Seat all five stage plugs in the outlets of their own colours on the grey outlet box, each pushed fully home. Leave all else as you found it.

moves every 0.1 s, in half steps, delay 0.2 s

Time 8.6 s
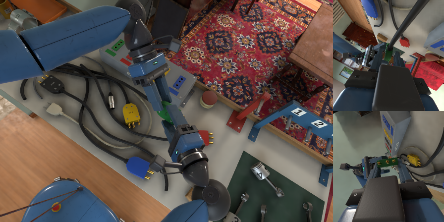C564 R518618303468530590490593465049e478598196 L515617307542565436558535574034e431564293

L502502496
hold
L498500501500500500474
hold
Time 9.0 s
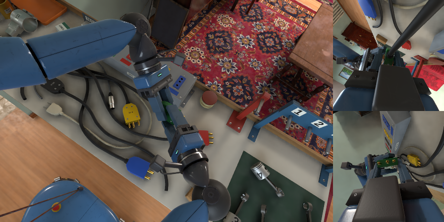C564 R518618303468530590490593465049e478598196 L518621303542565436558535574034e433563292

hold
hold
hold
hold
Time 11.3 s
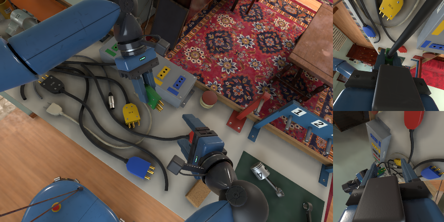C564 R529617293475561575497577437068e484596200 L504617313532579448570516569022e425571290

R536516507466502490500 L450496540530522501500
R535518508466502490500 L452496540530520501500
R535518508464504491500 L454498539530520501500
R533520509464504491500 L456498538530522501500
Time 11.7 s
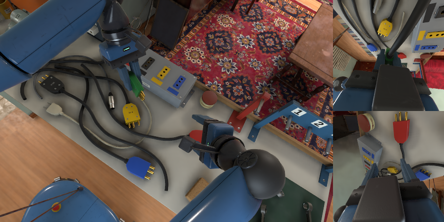C564 R538621294483582554500555417065e491592209 L492616323524591465582500557022e421575289

R533520509466504490500 L457498540532522500500
R532522507466504490500 L458498541532520500500
R529524507466504490500 L460498540530520501500
R523528506466504490500 L461498539530520501500
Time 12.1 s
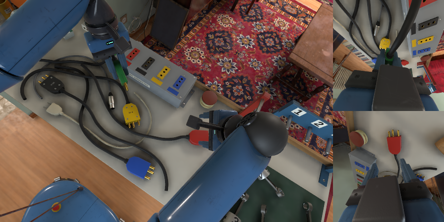C564 R546626296490595531501531405065e498585220 L482616332519597484590489542022e416580286

R518532502466504490500 L464500539530522501500
R512526499473502492500 L467500540530522501500
L467500540532520500500
L469498539532520500500
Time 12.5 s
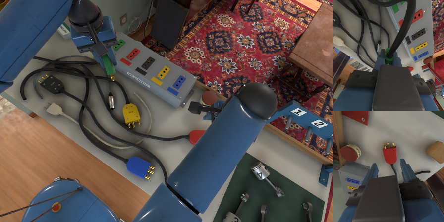C564 R551633297498600506500506400065e502576231 L473616341518598503595482524022e411584283

L472498537532520500500
L475498537532520500500
L476500539530520501500
L481502540530520501500
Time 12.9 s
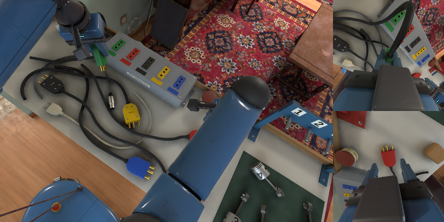C564 R552634297500600500500500400065e503573234 L467616349519595523598479504022e406588280

L484502540532522500500
R500500500 L489500540532522500500
L490500538532520500500
L496500537532520500500
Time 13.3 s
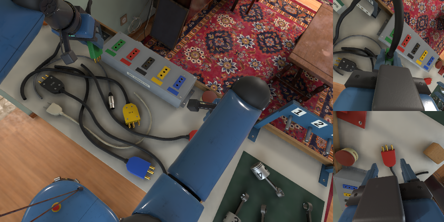C564 R552634297500600500500500400065e503573234 L462616358524588541597481483022e400591276

L502502538532520500500
L510502539532520500500
L519504538529522499500
L532504539529520499500
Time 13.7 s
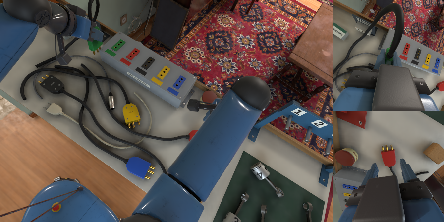C564 R552634297500600500500500400065e503573234 L461617367531577556593488465022e396593273

L547506540526518499500
L557506533519514499500
L556506525
L542504515
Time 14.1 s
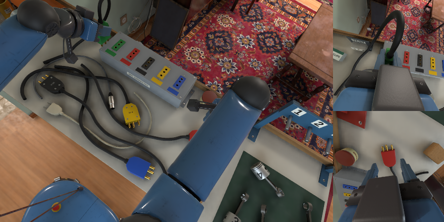C564 R552634297500600500500500400065e503573234 L468618376540564566586498450022e397593274

L521500505
hold
hold
hold
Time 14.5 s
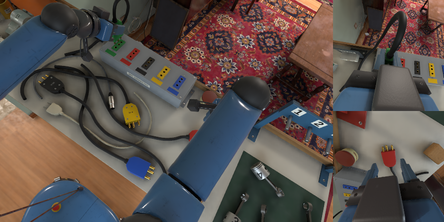C564 R552634297500600500500500400065e503573234 L476620380542561567585500447022e402590278

hold
hold
L502508499
L502518499
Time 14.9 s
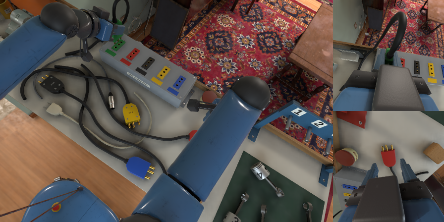C564 R552634297500600500500500400065e503573234 L476619380542561567585500447022e402590278

L502518499
L499516498
L499514498
L499516498
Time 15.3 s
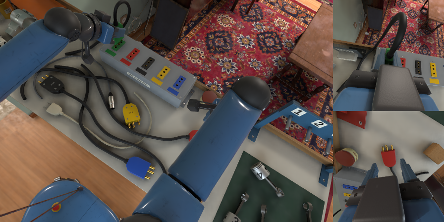C564 R552634297500600500500500400065e503573234 L477623380542562567585499447022e402590278

L502520499
L502526499498500501500
L501532502
L501538502495500503500
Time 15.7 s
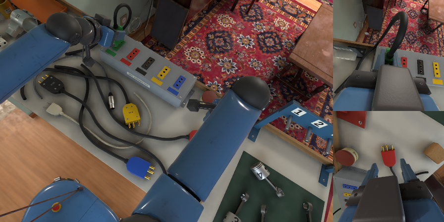C564 R552634297500600500500500400065e503573234 L476625380542561567585500447022e402590278

L501546502
L501554502492500503500
L502560503
L501562502
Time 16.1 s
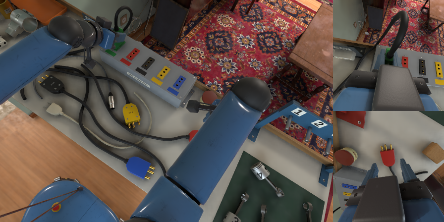C564 R551634296500600501500501400065e503573234 L477627380542561567585501447022e403589279

L501554502
L501542502
L500522500
L500502500498500501500
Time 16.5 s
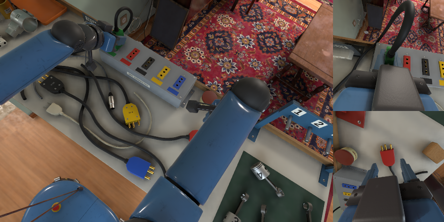C564 R551634296500600501500501400065e503573234 L477631380542562567585500447022e403589280

L501486497500500500500
L501474497502500499500
L501472497
L501470497
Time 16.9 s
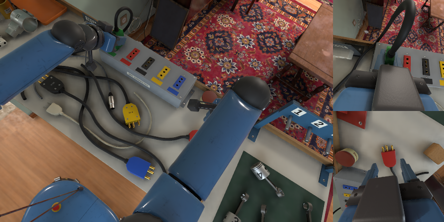C564 R552635297500600500500500400065e503574234 L477632380541563566585500447022e402590279

hold
hold
hold
R500520493
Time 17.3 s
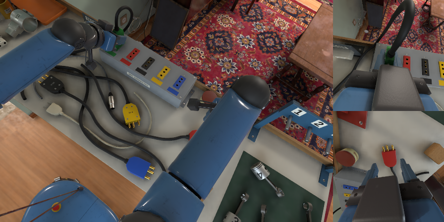C564 R552634298500600500500500400065e503574234 L477631381541563566585500447022e402590279

R499544491501502497500 L498478494
R498556490
R496556491
R497546492
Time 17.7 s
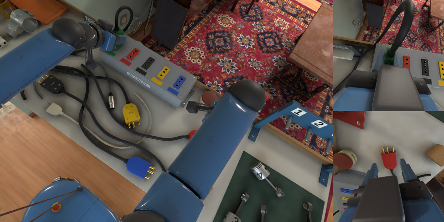C564 R552640297500600500499500400065e503573234 L477631381541563566585500447022e402590279

R498534494
R498516494
R498502494
hold
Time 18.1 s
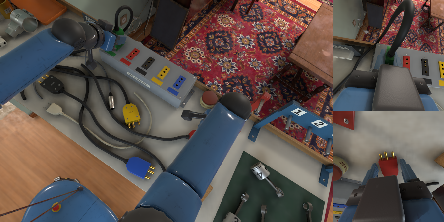C564 R552651297500600500499500400065e504572235 L477631381541563566585500447022e402590279

R498496494500500500471 L498478494502500499512
hold
hold
hold
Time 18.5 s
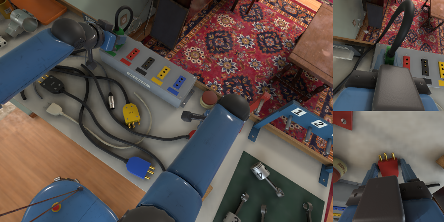C564 R552652297500600499499499400065e504571235 L477631381541563566585500447022e402590279

hold
hold
R499496503 L495508496
R499474503 L487492485
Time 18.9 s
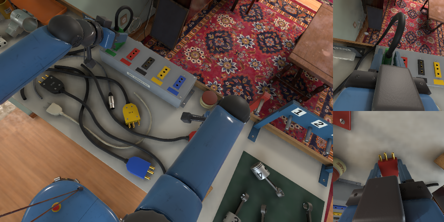C564 R552651296501600500499500400050e504571235 L477627380542561567585500447034e402590279

R498450501501502502500 L479472466499500498500
R491432497497510507500 L481456445493498490500
R484426491493520515500 L489448432486496483500
R482438495491524518500 L506456425480494478500
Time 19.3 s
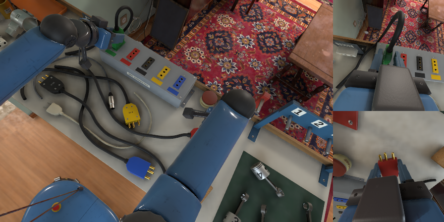C564 R552646297500600500498500400049e503573234 L475625377542562566585499447034e399592275

R482458498489526520500 L526470421476494475500
R482472498489528520500 L541480415475494474500
R482480498489530520500 L548486411476494473500
R481488496489528520500 L552488406476494473500
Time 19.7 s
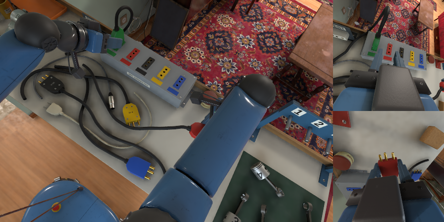C564 R547633295486599494479491403049e505570236 L477614358551563559585476453034e395595267

R478490496491528518500 L552492403476494473500
R475494495492528520500 L555494404476494473500
R476496497493526517500 L557498407476494473500
R486498500495516511500 L561502409476496473500
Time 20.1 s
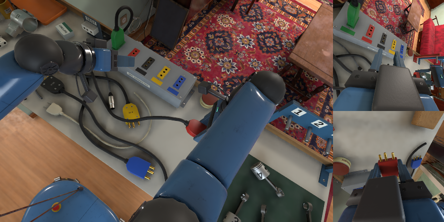C564 R543631295471595491461480410049e509565239 L489612338561561551579451464034e393597260

R496500501498506504500 L562506411476496473500
L562508413476494473500
R500498500 L562510413476494473500
L561512416478496472500
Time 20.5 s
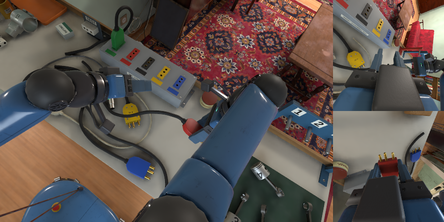C564 R540630294464593491454474415049e511562239 L501613320570556544570433476034e392598255

L559516423479496473500
L558520433476494473500
L555524442476494473500
L548530460478496476500
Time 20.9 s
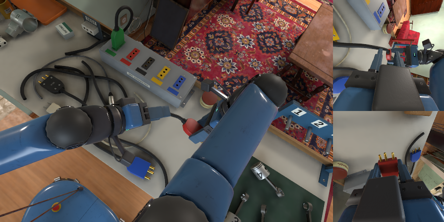C564 R541630295464593491454474415049e511562239 L514616303579548539555417491034e394598252

L536530478484498480500
L518518490489498488500
hold
hold
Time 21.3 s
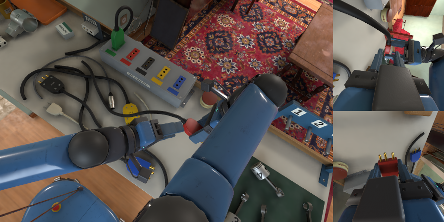C564 R541631295464593491454474415049e511562239 L526623293586538535538408508034e398597252

hold
hold
hold
L520508508
L540516516498502501500
